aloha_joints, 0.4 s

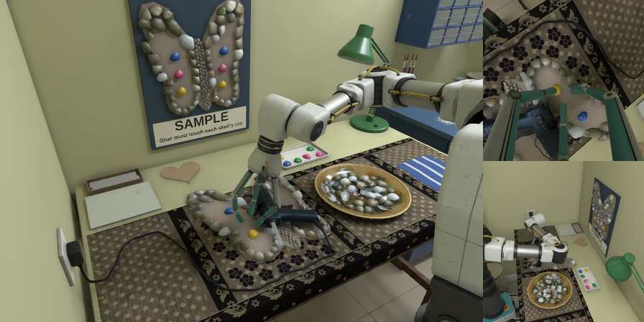R joints 85 27 -90 125 72 -80 89, 475 77 62, 8 21 -98, 98 15 11, 34, tips 0 -23 200, 20 12 199, -20 11 200. Torso joints 273. Base. Camera 0 552 645, 62 -58 -52, -68 -73 0
[1.478, 0.468, -1.578, 2.181, 1.261, -1.400, 1.562, 0.19, 0.000, -0.023, 0.200, 0.020, 0.012, 0.199, -0.020, 0.011, 0.200, 0.273, 0.000, 0.000, 0.000]

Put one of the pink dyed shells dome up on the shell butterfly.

[1.544, 0.599, -1.521, 2.145, 1.400, -1.445, 1.471, 0.16, 0.000, -0.022, 0.199, 0.018, 0.011, 0.199, -0.018, 0.011, 0.199, 0.273, 0.000, 0.000, 0.000]
